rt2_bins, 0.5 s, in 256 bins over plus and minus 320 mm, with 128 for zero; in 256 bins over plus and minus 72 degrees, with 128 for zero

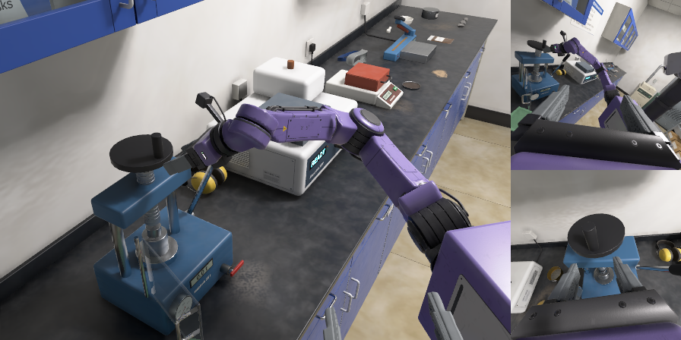R 556 -496 463, 66 -50 -57, -60 -80 1, 62. L 392 81 612, -28 -95 -14, -93 24 26, 94. Camera 592 343 1003, -19 -80 -57, -97 23 1

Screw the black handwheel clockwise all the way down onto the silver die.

0 147 114 129 129 129 130 87 128 128 128 128 128 128 0
